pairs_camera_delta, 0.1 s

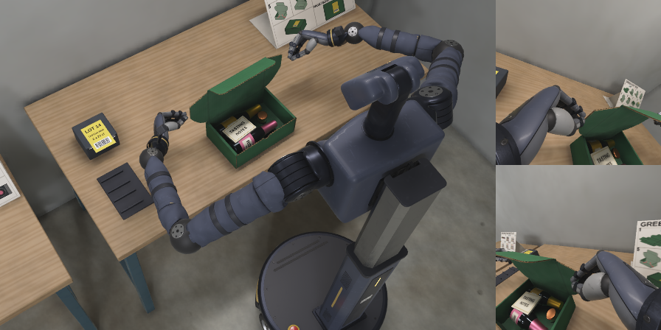R 154 -376 1969, -64 71 29, -68 -70 20, 0, tips 15 41 123, 22 51 126, 4 49 125, -12 51 122, -27 53 109. L -211 -158 1866, 72 -31 62, 63 68 -38, 0, tips 14 -41 123, 21 -51 125, 4 -50 125, -13 -51 122, -28 -53 109. Base. Camera 2502, 4 -52 -86

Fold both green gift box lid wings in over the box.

R: position x=+1 y=-10 z=+21 rotation rx=-7.0 ry=-1.9 rz=+2.6 thumb thumb_x=+1 thumb_y=+3 thumb_z=-1 index index_x=-1 index_y=-3 index_z=-1 middle middle_x=+0 middle_y=-1 middle_z=-1 ring ring_x=+0 ring_y=+0 ring_z=+0 little little_x=+0 little_y=+0 little_z=+0 | L: position x=+0 y=+0 z=+0 grip=+1 thumb thumb_x=+1 thumb_y=-2 thumb_z=-1 index index_x=+0 index_y=+2 index_z=-1 middle middle_x=+0 middle_y=+1 middle_z=+0 ring ring_x=+0 ring_y=-1 ring_z=+0 little little_x=+0 little_y=+0 little_z=+0 | base forward=+0 left=+0 turn_left=+0.0
